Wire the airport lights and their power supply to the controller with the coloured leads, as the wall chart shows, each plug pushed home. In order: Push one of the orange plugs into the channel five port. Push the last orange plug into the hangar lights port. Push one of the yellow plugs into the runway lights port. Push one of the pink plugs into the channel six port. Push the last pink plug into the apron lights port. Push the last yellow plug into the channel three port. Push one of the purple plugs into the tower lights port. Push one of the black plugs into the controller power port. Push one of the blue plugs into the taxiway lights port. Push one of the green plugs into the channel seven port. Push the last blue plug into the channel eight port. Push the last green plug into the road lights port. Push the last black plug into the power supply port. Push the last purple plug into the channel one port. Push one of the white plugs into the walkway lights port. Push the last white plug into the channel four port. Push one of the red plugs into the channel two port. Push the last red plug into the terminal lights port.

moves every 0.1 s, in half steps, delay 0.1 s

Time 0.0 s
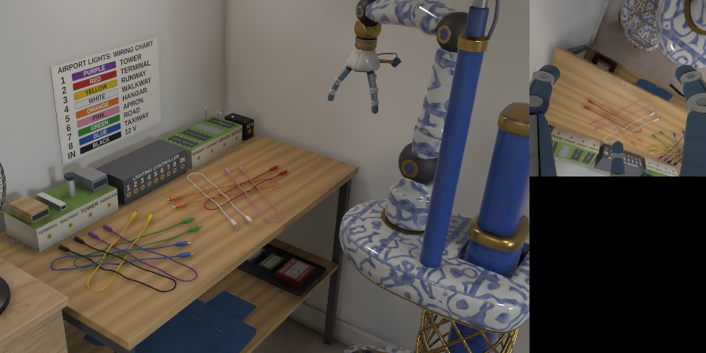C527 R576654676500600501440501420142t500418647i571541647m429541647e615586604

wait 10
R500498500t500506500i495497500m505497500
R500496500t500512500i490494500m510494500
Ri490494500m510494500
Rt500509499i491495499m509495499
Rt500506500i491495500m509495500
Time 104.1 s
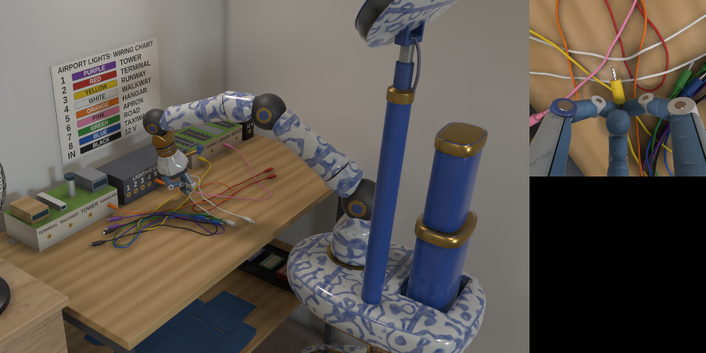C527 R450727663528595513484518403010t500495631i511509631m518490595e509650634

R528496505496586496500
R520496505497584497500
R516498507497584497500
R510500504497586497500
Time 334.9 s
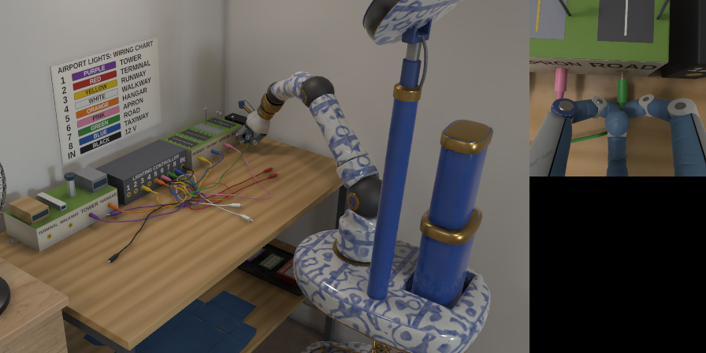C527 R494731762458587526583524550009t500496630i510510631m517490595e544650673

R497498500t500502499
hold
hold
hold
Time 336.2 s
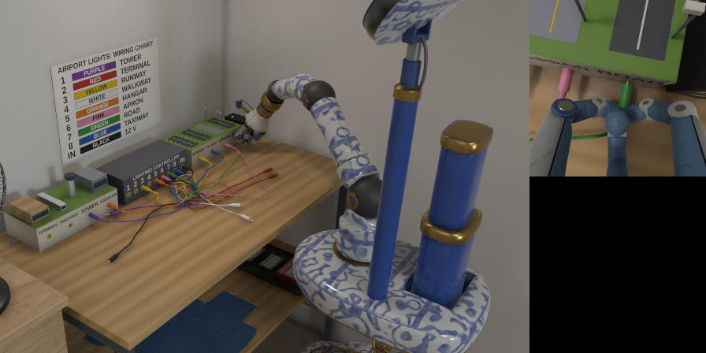C527 R491732763454587520574525563009t500496631i506512629m517490595e546654677

R483500509
R485500507
hold
Rt500501500
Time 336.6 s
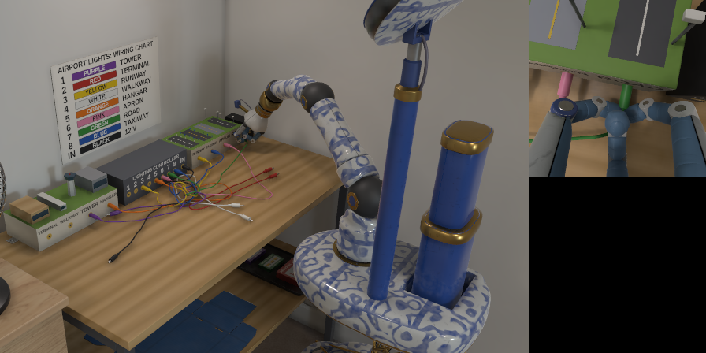C527 R490732763454587520574525563009t500496630i506512628m517490595e545656677

R490502504i502494501
R496500501i502495501
R499500499
R503500497
R507500496t500502499i501495500
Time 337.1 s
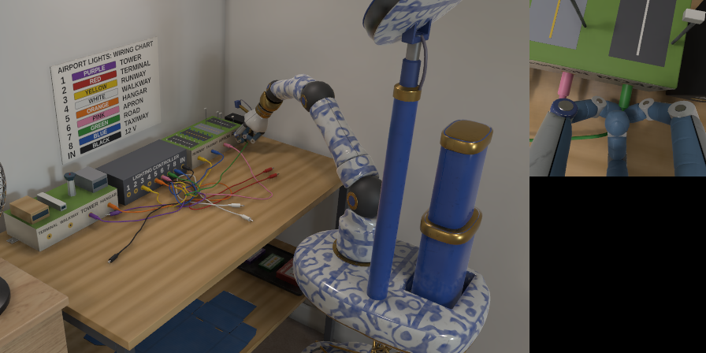C527 R490732763454587520574525563010t500496631i506512629m517490595e545655677

R507500496
hold
hold
Ri499496499
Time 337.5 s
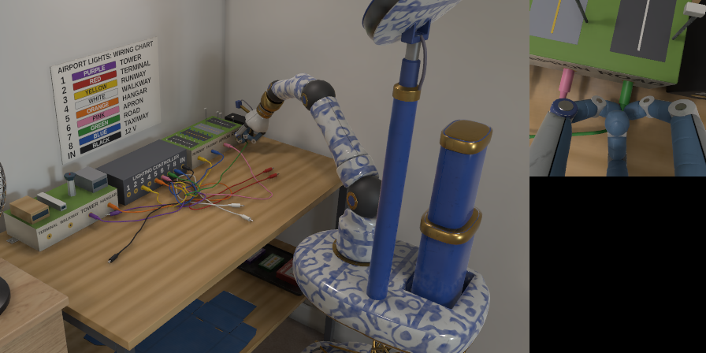C527 R491731763454587520574525563010t500496631i509511631m517490595e546654677

Rt500502499i500496499
hold
Ri500496499
Rt500491501i501497502m480512532
Rt500484502i505499502m473516533
R507492493t500482501i506499502m474516529
R522474480t500492500i507498501m476514516
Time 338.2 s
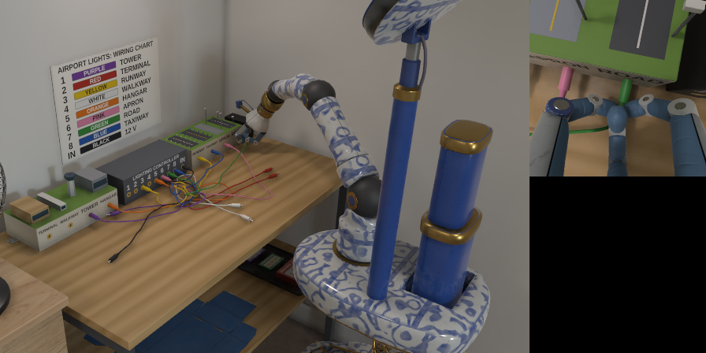C527 R492731763454587520574525563007t500488633i510510632m506496617e546654677

R536460457499496499500t500500499i506497501m481511511
R541454429499492496500i502498500m487507507
R532462403497488494500t500503500i499500499m497501501
R522474382496484490500m503498498
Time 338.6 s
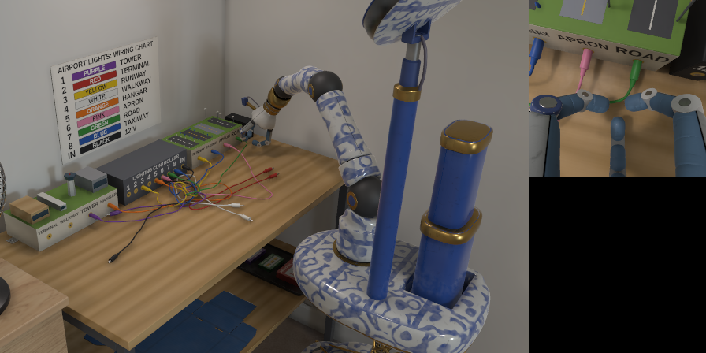C527 R498725754454587518572524565024t500481632i517508634m482511634e550643670

R513484374494480489500m504498498
R508490371496480487500
R508492371496480487500
R506492370496478487500
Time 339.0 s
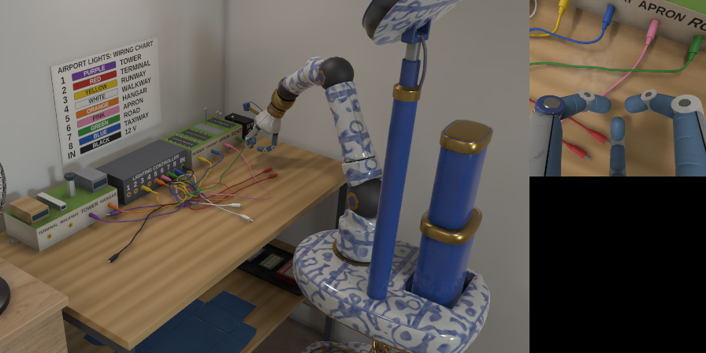C527 R501721729458590512565521573020t500483633i516508633m484509633e555629654

R500492370496476487500
R491494371496476487500
R479494372497474489500
R468496375497472492500
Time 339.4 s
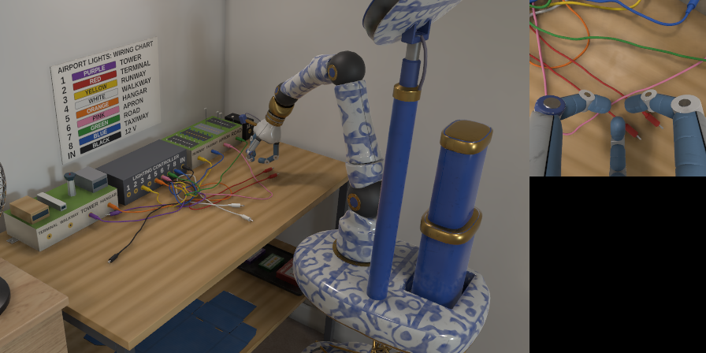C527 R501720702464593504555517582020t500483633i516508633m484509633e559621638

R460496378498470493500
R454498381498468493500
R451498381499468496500
R450498382499470496500
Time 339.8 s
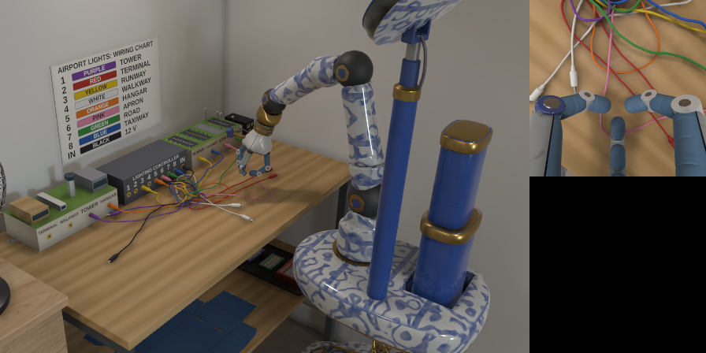C527 R494719676469595497537515592020t500483633i516508633m484509633e561618628

R447500382499468496500
R438500388499466496500
R429502395500466497500
R420504401500466500500
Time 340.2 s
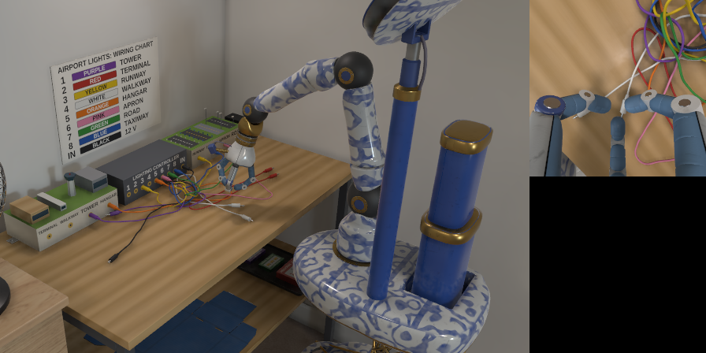C527 R482719652474596491516514598020t500483633i516508633m484509633e560617623

R412504404499464501500
R409504410499462501500
R408504411499464501500
R406506410499464501500
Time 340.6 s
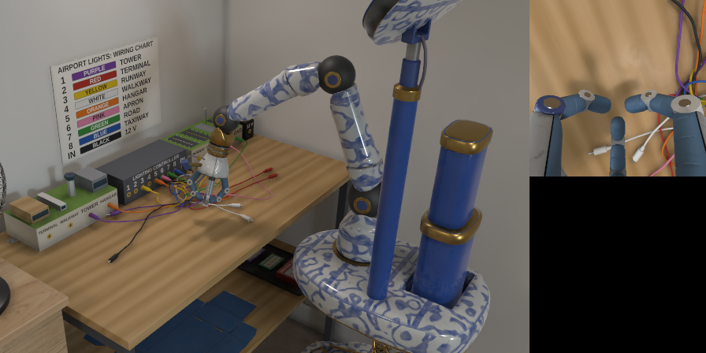C527 R465720632478596485491513599020t500483633i516508633m484509633e548621624

R405508411499464501500
R402512417496464501500
R400516423496466501500
R395522430494468500500
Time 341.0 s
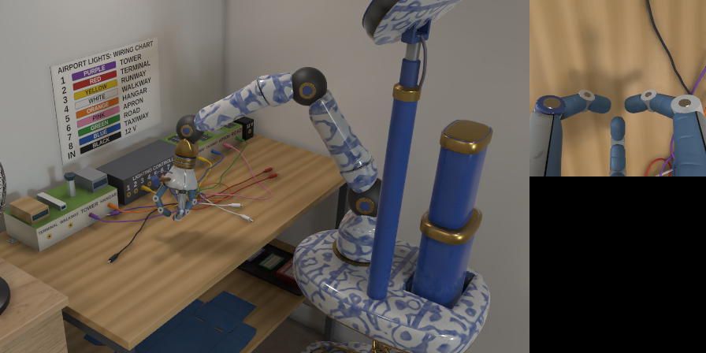C527 R445722613483596479466514593020t500483633i516508633m484509633e531630624

R398524438494470500500
R409526448492474500500
R423522459493480502500
R437520470494484500500
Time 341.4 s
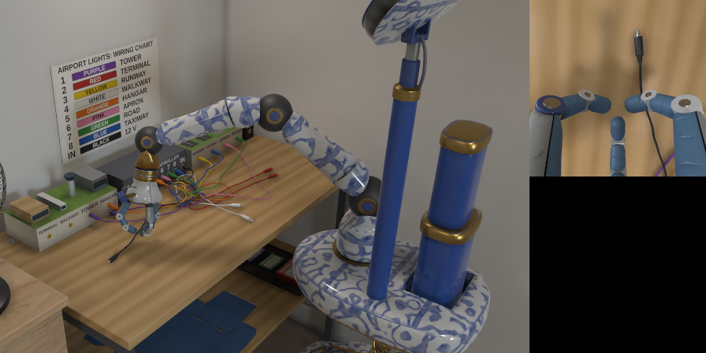C527 R425726600490596473447518583020t500483633i516508633m484509633e510648622

R457514481497490500500
R477508492
hold
R499500501499500501500
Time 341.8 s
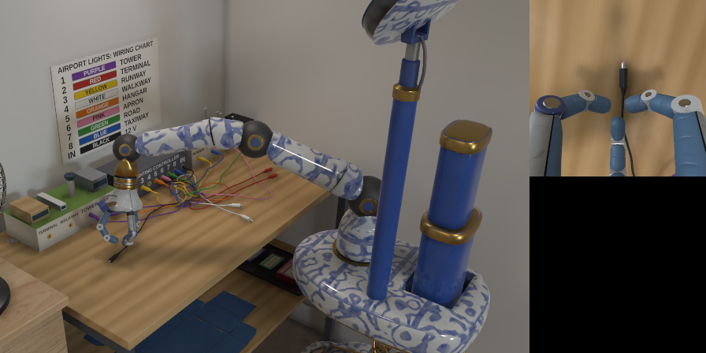C527 R416729595494595470440521578020t500483633i516508633m484509633e501663618

hold
hold
R501498501
Rm507496502
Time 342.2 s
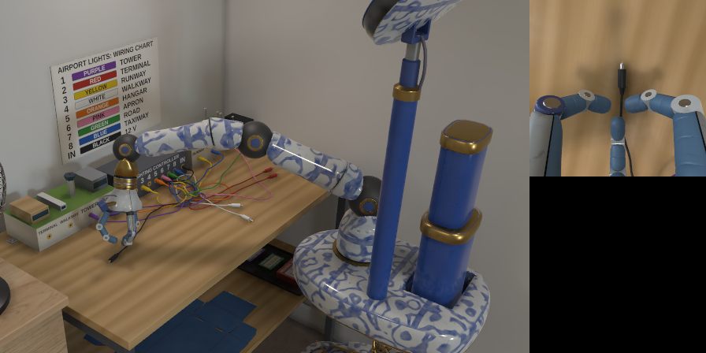C527 R416729595493595469440521578020t500483633i516508633m484509633e501663618

hold
Rm513493490
Rm513492489
Rm512493489
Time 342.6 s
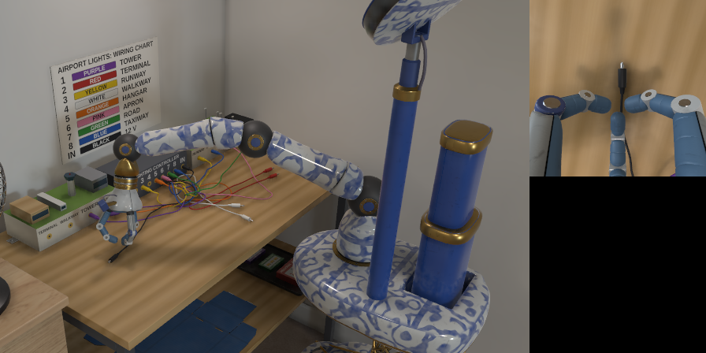C527 R416729595493595469440521578014t500483633i516508633m491505633e501663619

Rm511494488
Rm510494487
Rm509495486
Rm508495486
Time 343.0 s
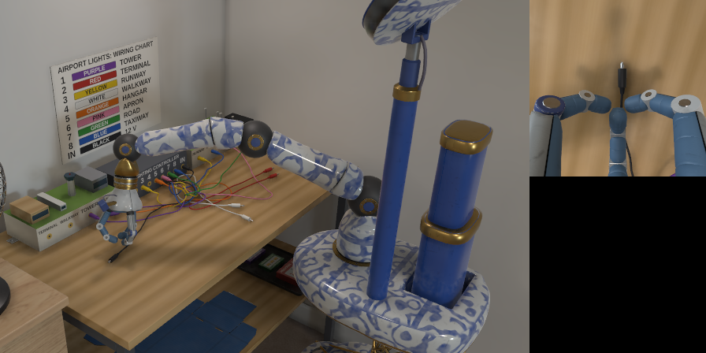C527 R416729595493595469440521578012t500483633i516508633m506497617e501663619

Rm507496486
Rm506496487
Rm505497490
hold
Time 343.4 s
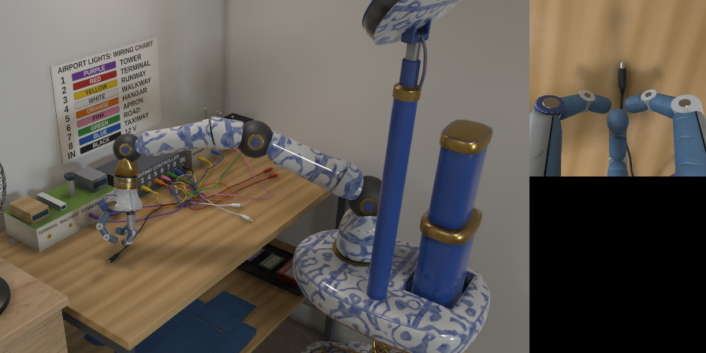C527 R416729595493595469440521578019t500483633i516508633m514492601e501663619

R500500500
R497508494
R493518490
R493524490
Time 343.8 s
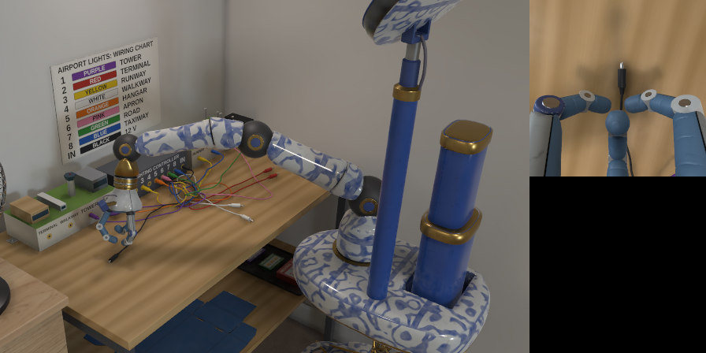C527 R416730595493595469440521578021t500483633i516508633m517490596e501663618

R494526492
R497524494
R499520499
R500510500
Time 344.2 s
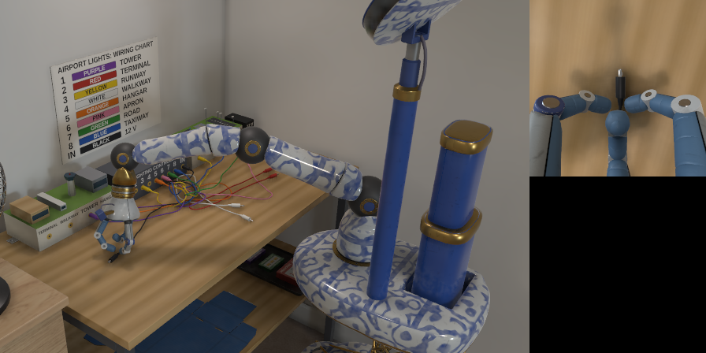C527 R414735593493595469440521577021t500483633i516508633m517490595e499667617

hold
R500500500500498500500
hold
hold
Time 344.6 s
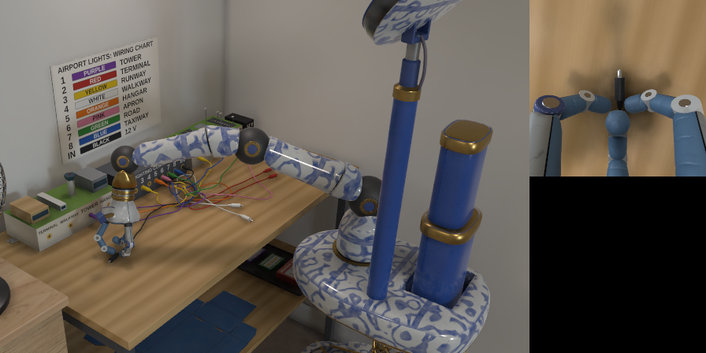C527 R414736593493595469440521577021t500483633i516508633m517490595e499667617

hold
R500502500
R500504500
R500504500
hold
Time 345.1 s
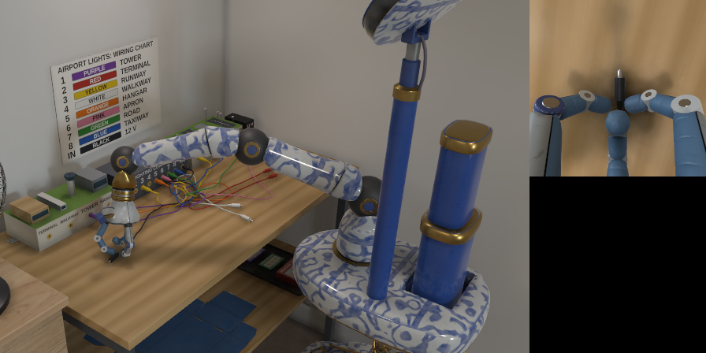C527 R414737593493595469440521577021t500483633i516508633m517490595e499668617

R501502501
R501504501
R500504500
hold
